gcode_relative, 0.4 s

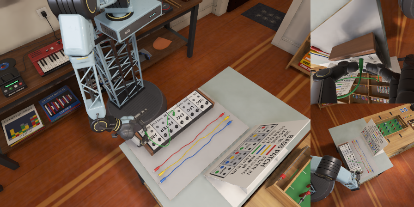R 565 -350 875, 43 53 -73, -77 63 1, 19, tips 0 -22 158, 30 121 160, 0 20 160, -30 125 157. Base. Camera 941 -617 1787, -42 39 -82, 74 67 -6

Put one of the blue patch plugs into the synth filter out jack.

G91 G1 X-10.0 Y-9.6 Z60.4 A0.0 B0.0 C-1.6 S18.6
M100 (index) 0.0 -0.9 0.8
